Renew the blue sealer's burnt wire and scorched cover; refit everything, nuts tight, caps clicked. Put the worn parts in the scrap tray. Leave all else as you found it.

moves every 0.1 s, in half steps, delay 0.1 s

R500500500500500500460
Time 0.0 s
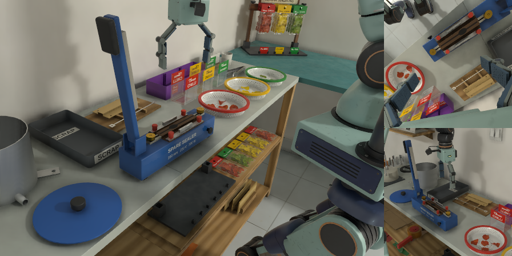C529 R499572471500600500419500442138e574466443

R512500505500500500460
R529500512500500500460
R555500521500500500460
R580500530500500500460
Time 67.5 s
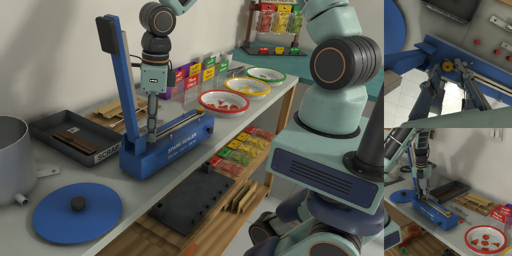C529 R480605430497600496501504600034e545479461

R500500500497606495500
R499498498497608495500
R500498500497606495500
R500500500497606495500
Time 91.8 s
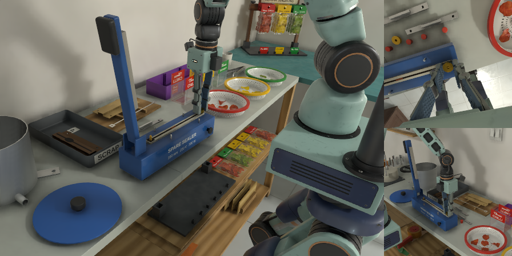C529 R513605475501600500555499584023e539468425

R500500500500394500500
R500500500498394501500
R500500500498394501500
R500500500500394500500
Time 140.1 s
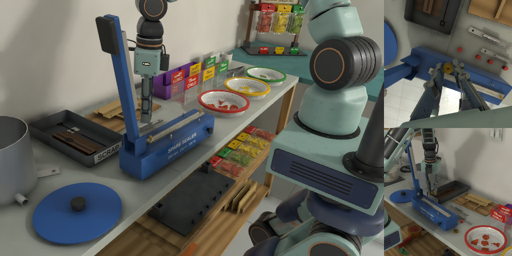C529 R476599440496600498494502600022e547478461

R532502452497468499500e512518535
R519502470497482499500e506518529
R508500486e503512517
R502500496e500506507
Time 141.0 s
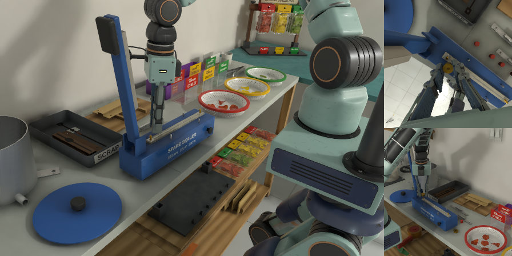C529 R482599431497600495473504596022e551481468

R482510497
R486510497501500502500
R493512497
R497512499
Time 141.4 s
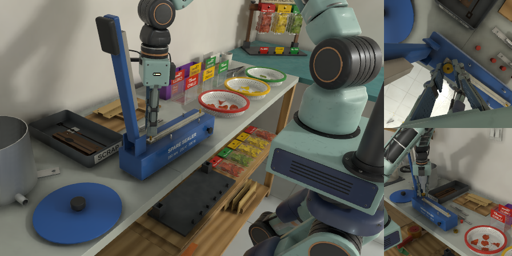C529 R479601430497600495473504596022e547483468

R500512500
R500512500
R500512500
R500512500
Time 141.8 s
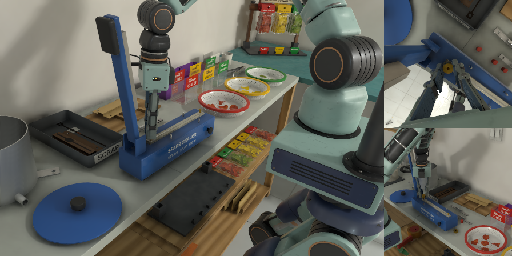C529 R479604430496600496473503596022e545484468

R500508500
hold
hold
R500502500499536498507
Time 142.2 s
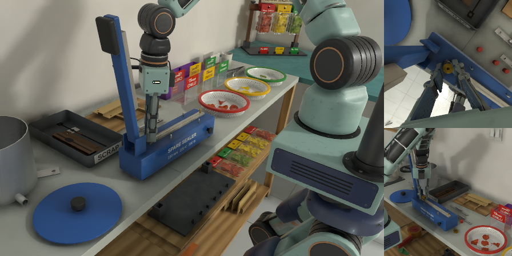C529 R479605430496600496473503596022e545485468

R500502500498574497500
R500502500497592495500
R500502500495598496500
R502502499495602496500
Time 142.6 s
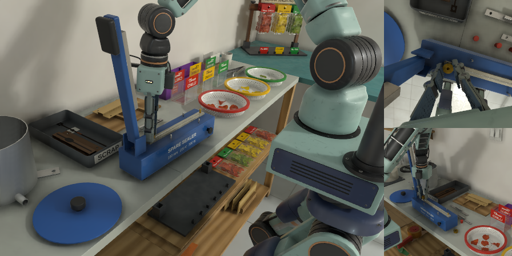C529 R479605430496600496518505598022e544481463

R501502497497602495500
R501502497497602495500
R499500498495602496500
R499500498495602496500
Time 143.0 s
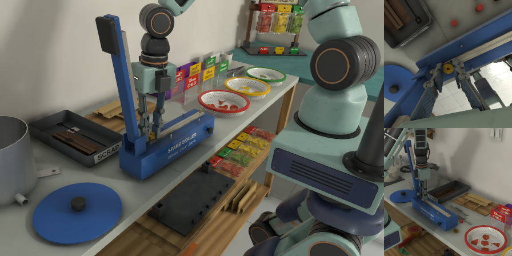C529 R479605430496600496582505557022e543476454

R498500497497602495500
R498500497497602495500
R498500497495600496500
R498500497496600498500
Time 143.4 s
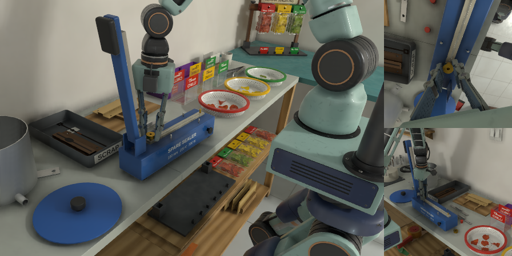C529 R479605430497600496599502484022e542472445

R496500498498600497500
R496500498497602495500
R496500498495602496500
R495500499495602496500
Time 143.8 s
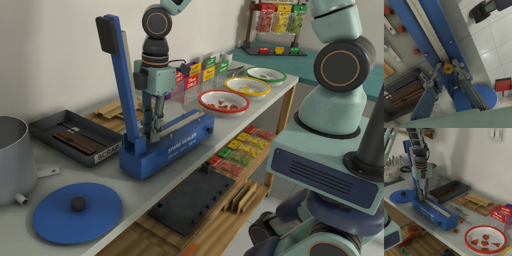C529 R480606430497600496560499420022e541470438

R495500499495602496500
R495500499495602496500
R495500499496602498500
R496500500496600498500
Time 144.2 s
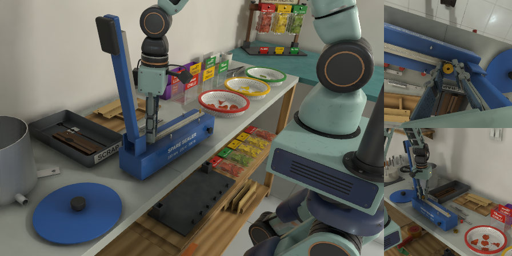C529 R480606430497600496486495401022e539469431

R496500500496602498500
R496500500495600496500
R496500500496596498500
R496498500498574497500
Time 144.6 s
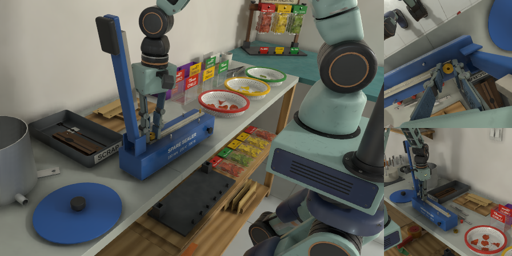C529 R479606430497600496421495439022e538469426

R496498500499540498511
R496496500501484502500
R498494501502432503500
R503496501502406503500
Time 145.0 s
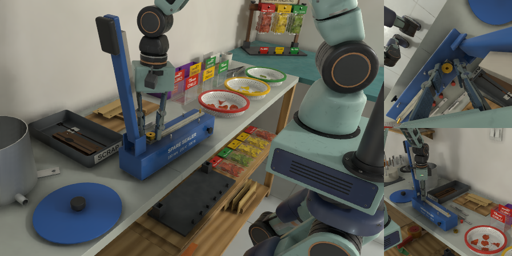C529 R479605430497600496407495462034e538469423

R501498502503396505500
R500500500503392505500e507502535
R500500500505392504500
R500500500505394504500
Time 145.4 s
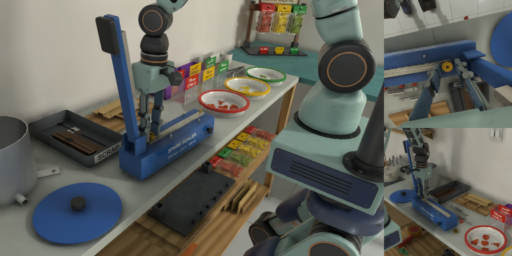C529 R479605430496600496450495414034e540469429

R502500499503392505500
R500502500503392505500
R500500500503392505500
R500500500505392504500
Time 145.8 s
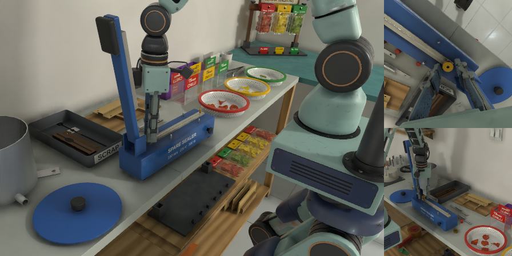C529 R479605430496600496539498408034e541470436

R500500500505394504500
R500500500502394503500
R500500500502394503500
R500502500503392505500
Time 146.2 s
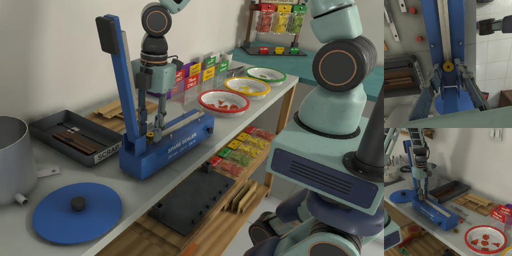C529 R479605430497600496590501456034e542471443

R500500500503394505500
R500500500503392505500
R500500500503394505500
R502502499505392504500
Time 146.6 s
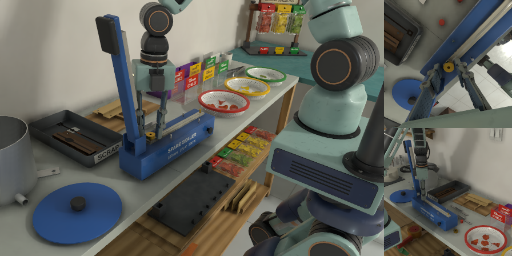C529 R479605430497600496590505544034e543475451

R500500500505392504500e506526548
R500500500503394505500
R501500502503398505500
R502500499502414503500
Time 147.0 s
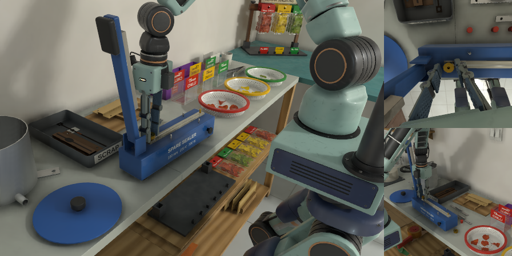C529 R479605430497600496529505596034e544480461

R500502500501438502500
R498502501501468502500
R500500500
hold
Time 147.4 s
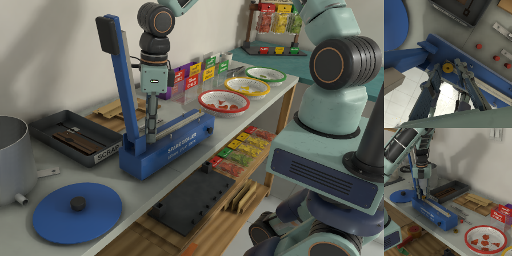C529 R479605430496600496481503598034e545484467

hold
R500500500498540497485
R500500500497580495500
R499500498498598497500
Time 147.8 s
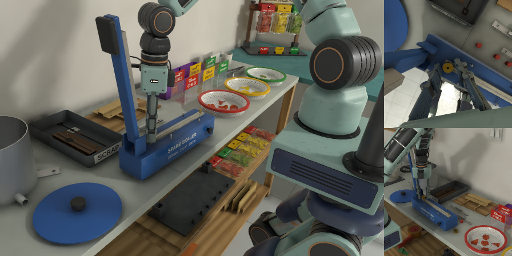C529 R479605430497600496493504600034e545483466

R500500500498606497500
R499500498495608496500
R499500498495608496500
R499500498497608495500
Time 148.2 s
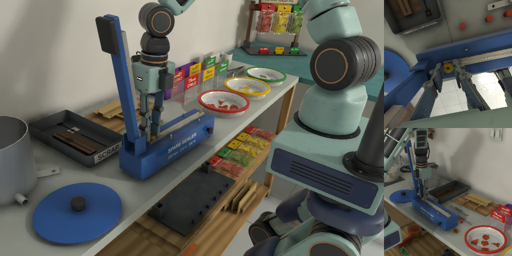C529 R479605430497600496565505575024e544477456

R499500498497608495500
R498498497495608496500
R498498497495608496500
R498498497497608495500
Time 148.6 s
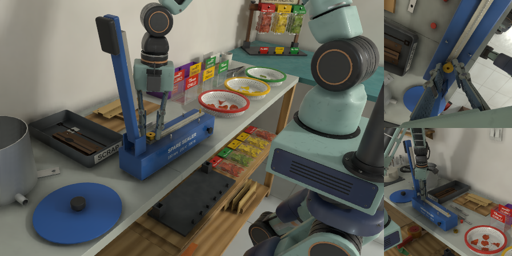C529 R479605430497600496600503503024e543473448

R496498498497608495500
R496498498497608495500
R497498499497610495500
R497498499498608497500
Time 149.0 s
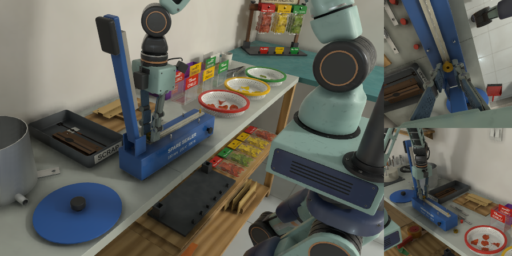C529 R479605430497600496570499428023e541471439

R497498499495608496500
R497498499495610496500
R497498499495608496500
R499498498495608496500
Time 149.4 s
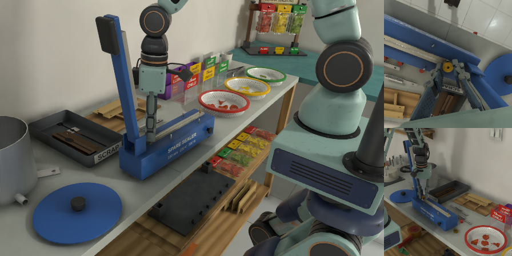C529 R479605430497600496505496400023e540469432

R499498498495610496500
R499498498495608496500
R499498498495604496500
R498498497496578498500
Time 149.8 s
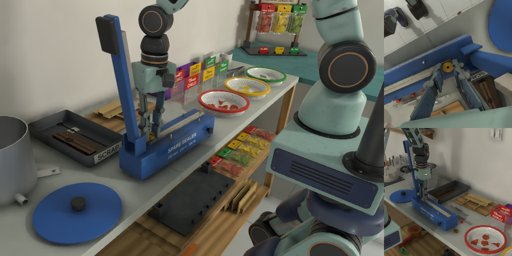C529 R479605430497600496423495437023e539469426

R496498498499544498511
R496498498500486500500
R499498498501432502500
R503500501502404503500
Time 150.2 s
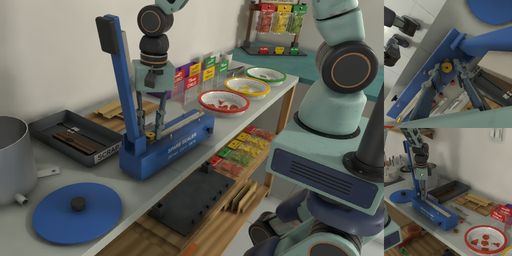C529 R478605430496600496407495463034e538469423

R503500501503396505500
R502500499505392504500
R500500500505392504500
R500502500503394505500
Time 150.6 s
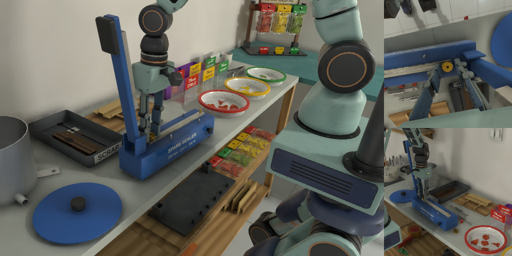C529 R479605430497600496459495409034e540469429

R501502502503392505500
R502500499505392504500
R500500500504394502500
R500500500502394503500e506510541
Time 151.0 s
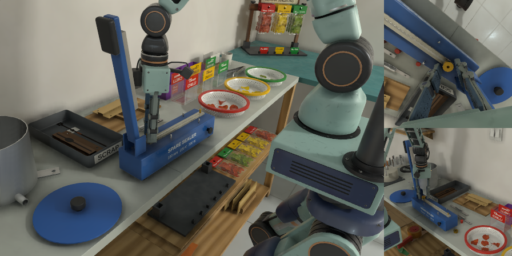C529 R479605430496600496539498408034e541470435

R500500500503394505500
R500500500503392505500
R500500500503392505500
R500500500503394505500
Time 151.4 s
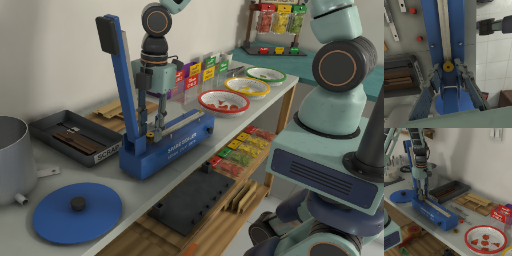C529 R479605430497600496594502466034e542472443

R502500499505394504500
R500500500505392504500
R500502500503392505500
R501502502503392505500
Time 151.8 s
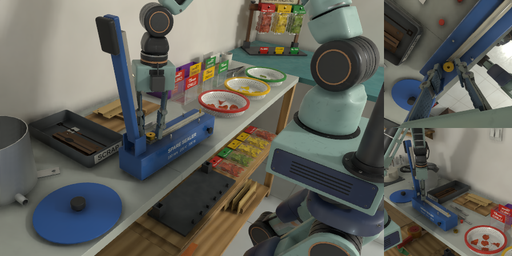C529 R479605430497600496589505545034e543475451

R500500500503394505500
R500500500502392503500
R500500500504398502500
R500500500503418505500
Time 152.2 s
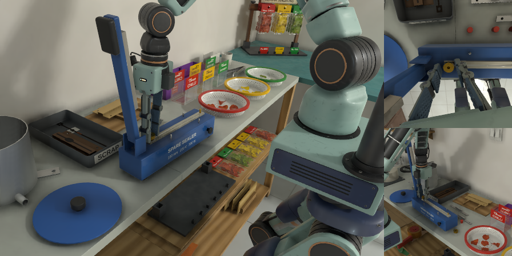C529 R479605430497600496528505596034e544480461

R500500500502446503485
R500500500500506500500
R499502498498564497500
R500500500497596495500
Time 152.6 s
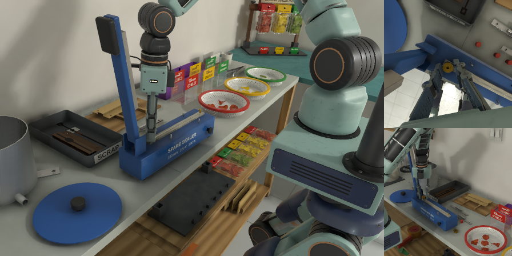C529 R479605430496600496493504600024e545482465

R500500500495608496500
R499500498495608496500
R499500498497610495500
R499500498497610495500
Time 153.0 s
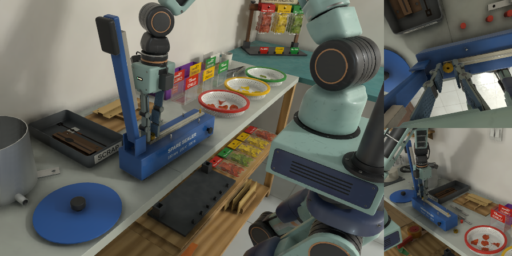C529 R479605430497600496565505576024e544477456

R499500498498608497500
R499500498496608498500
R497500499495610496500
R497498499497608495500
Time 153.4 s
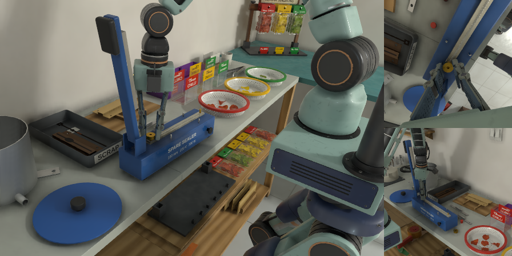C529 R479605430497600496600504503023e543473447

R497498499497610495500
R497500499497608495500
R497500499497608495500
R497498499495610496500
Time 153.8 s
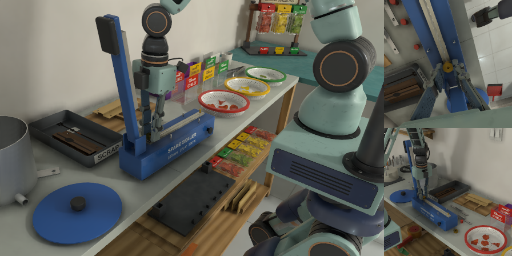C529 R479605430497600496570499429023e541471439

R497498499495610496500
R497498499495610496500
R497498499497608495500
R497498499495608496500
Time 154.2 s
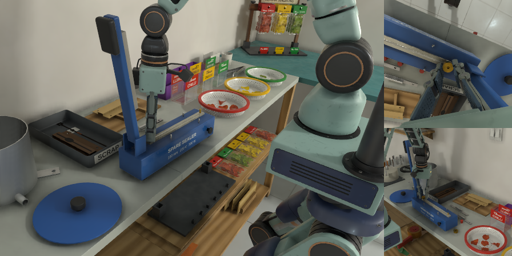C529 R479605430497600496494496400023e540469432

R497498499495608496500
R497498499495608496500
R497498499496602498500
R496498498498580497500
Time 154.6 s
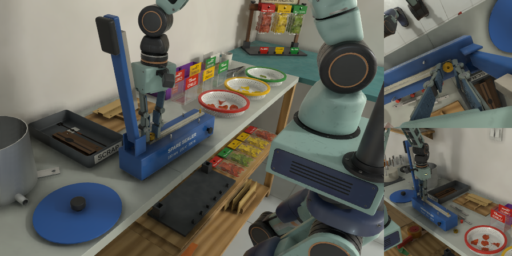C529 R479605430497600496423495436023e539469426

R496498498499550498500
R496498498498524501500
hold
hold
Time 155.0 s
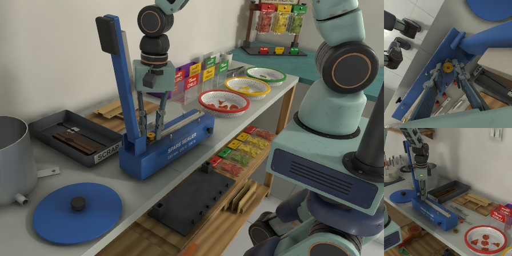C529 R479605430497600496403496474023e538469422

R500500500500500500500
hold
hold
hold
R497500499501460502511
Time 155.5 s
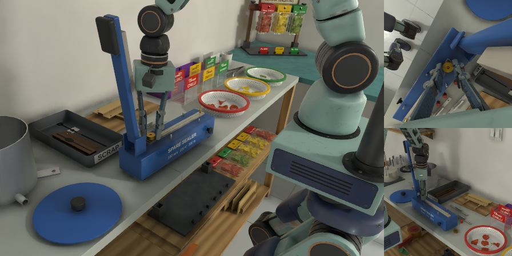C529 R479605430497600496403496475023e538469422

R497500499502420503500
R497498499503402505500
R500500500503394505500
R502500499503392505500
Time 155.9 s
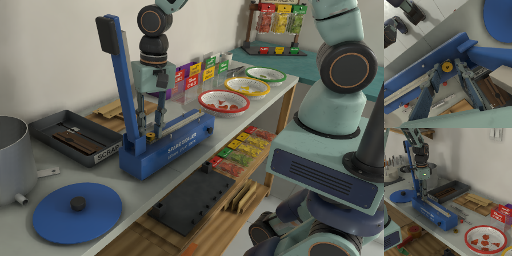C529 R479605430497600496426495433034e539469425

R503500501503392505500
R500500500503394505500
R500502500503394505500
R500502500505394504500
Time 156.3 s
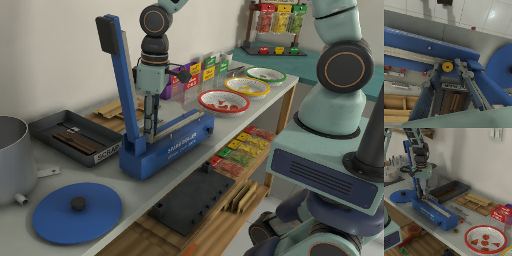C529 R479605430496600496499496400034e540469432

R500500500505392504500
R500498500505392504500
R500500500502394503500
R500502500502394503500
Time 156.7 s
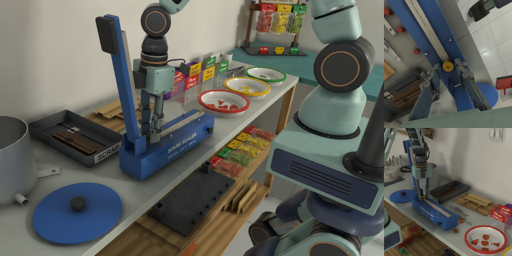C529 R479605430496600496573500431034e541470438

R501500502503394505500
R500500500503394505500
R500500500505392504500
R500500500505392504500
